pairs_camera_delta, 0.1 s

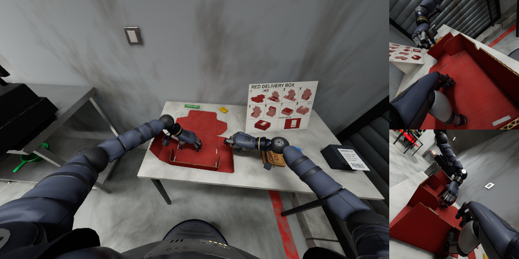R 186 91 688, -40 32 86, -85 -49 -21, 23, tips 19 21 105, 17 74 107, 6 44 74, -10 40 66, -21 39 60. L -29 111 744, 1 65 76, -99 -8 8, 81, tips 15 1 125, 22 -93 126, 4 -98 125, -12 -98 121, -27 -97 106. Base. Camera 648, 0 -66 -75

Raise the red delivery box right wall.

R: position x=+1 y=+12 z=+8 rotation rx=-9.0 ry=-1.0 rz=-7.1 grip=-3 thumb thumb_x=-2 thumb_y=+0 thumb_z=+1 index index_x=+1 index_y=-5 index_z=+0 middle middle_x=+0 middle_y=+0 middle_z=+0 ring ring_x=-1 ring_y=+0 ring_z=+0 little little_x=+0 little_y=+0 little_z=+0 | L: position x=-5 y=+15 z=+14 rotation rx=-0.4 ry=-1.2 rz=+1.0 grip=+3 thumb thumb_x=+0 thumb_y=+2 thumb_z=+0 index index_x=+0 index_y=-4 index_z=+0 middle middle_x=+0 middle_y=+1 middle_z=+1 ring ring_x=+0 ring_y=+0 ring_z=+0 little little_x=+0 little_y=-1 little_z=-1 | base forward=+0 left=+0 turn_left=+0.0
